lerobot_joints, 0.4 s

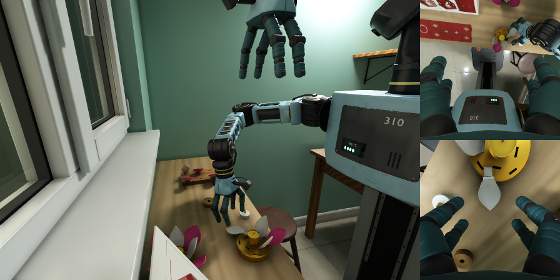R joints 80 56 -94 111 -91 76 -161, 418 -185 75, -9 15 -98, 83 56 1, 68, tips 19 -42 131, 19 42 131, -19 41 131, -19 -41 131. L joints 155 -12 -134 47 -11 108 -47, 412 -28 511, 0 0 -100, 0 -100 0, 112, tips 19 66 131, 19 -66 131, -19 -66 131, -19 66 131. Torso joints 655. Base. Camera 631 314 498, -27 -92 -30, -96 29 -3
{"right_j1.pos": 79.8, "right_j2.pos": 56.2, "right_j3.pos": -94.1, "right_j4.pos": 110.7, "right_j5.pos": -90.6, "right_j6.pos": 76.1, "right_j7.pos": -160.5, "right_grip.pos": 61, "right_thumb_x.pos": 18.9, "right_thumb_y.pos": -42.1, "right_thumb_z.pos": 130.8, "right_index_x.pos": 18.6, "right_index_y.pos": 42.2, "right_index_z.pos": 131.0, "right_middle_x.pos": -18.6, "right_middle_y.pos": 41.0, "right_middle_z.pos": 131.2, "right_ring_x.pos": -18.6, "right_ring_y.pos": -41.2, "right_ring_z.pos": 131.1, "left_j1.pos": 155.0, "left_j2.pos": -11.5, "left_j3.pos": -133.7, "left_j4.pos": 46.5, "left_j5.pos": -11.0, "left_j6.pos": 107.7, "left_j7.pos": -46.9, "left_grip.pos": 100, "left_thumb_x.pos": 18.6, "left_thumb_y.pos": 66.1, "left_thumb_z.pos": 131.0, "left_index_x.pos": 18.6, "left_index_y.pos": -66.1, "left_index_z.pos": 131.0, "left_middle_x.pos": -18.6, "left_middle_y.pos": -66.1, "left_middle_z.pos": 131.0, "left_ring_x.pos": -18.6, "left_ring_y.pos": 66.1, "left_ring_z.pos": 131.0, "t1.pos": 655.0, "forward.pos": 0.0, "left.pos": 0.0, "turn_left.pos": 0.0}

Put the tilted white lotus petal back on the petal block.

{"right_j1.pos": 79.4, "right_j2.pos": 56.0, "right_j3.pos": -94.4, "right_j4.pos": 110.2, "right_j5.pos": -91.0, "right_j6.pos": 75.8, "right_j7.pos": -162.1, "right_grip.pos": 61, "right_thumb_x.pos": 18.8, "right_thumb_y.pos": -43.0, "right_thumb_z.pos": 130.7, "right_index_x.pos": 18.6, "right_index_y.pos": 42.3, "right_index_z.pos": 131.0, "right_middle_x.pos": -18.6, "right_middle_y.pos": 41.3, "right_middle_z.pos": 131.2, "right_ring_x.pos": -18.6, "right_ring_y.pos": -41.6, "right_ring_z.pos": 131.1, "left_j1.pos": 155.0, "left_j2.pos": -11.5, "left_j3.pos": -133.7, "left_j4.pos": 46.5, "left_j5.pos": -11.0, "left_j6.pos": 107.7, "left_j7.pos": -46.9, "left_grip.pos": 100, "left_thumb_x.pos": 18.6, "left_thumb_y.pos": 66.1, "left_thumb_z.pos": 131.0, "left_index_x.pos": 18.6, "left_index_y.pos": -66.1, "left_index_z.pos": 131.0, "left_middle_x.pos": -18.6, "left_middle_y.pos": -66.1, "left_middle_z.pos": 131.0, "left_ring_x.pos": -18.6, "left_ring_y.pos": 66.1, "left_ring_z.pos": 131.0, "t1.pos": 655.0, "forward.pos": 0.0, "left.pos": 0.0, "turn_left.pos": 0.0}
